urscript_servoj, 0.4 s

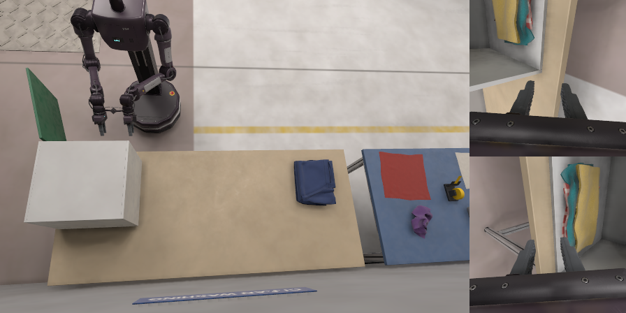R joints 16 6 -19 97 5 -68 -77, 643 -132 955, 69 3 -72, 72 4 70, 37. L joints 28 7 -44 89 25 -72 -68, 639 38 954, 69 3 -72, -72 -3 -69, 40. Torso joints 778. Base. Camera 1394 501 2686, -33 11 -94, 2 99 10
servoj([0.2828, 0.1053, -0.3239, 1.6961, 0.0833, -1.1906, -1.3486]) # right
rq_move(169) # right
servoj([0.4910, 0.1194, -0.7650, 1.5513, 0.4382, -1.2630, -1.1928]) # left
rq_move(163) # left
set_torso([0.778])
set_base([0.000, 0.000, 0.0000])

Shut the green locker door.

servoj([0.2903, 0.0976, -0.3146, 1.6766, 0.0747, -1.1842, -1.3508]) # right
servoj([0.4962, 0.1079, -0.7578, 1.5297, 0.4300, -1.2555, -1.1936]) # left
set_base([-0.038, 0.023, 0.0029])
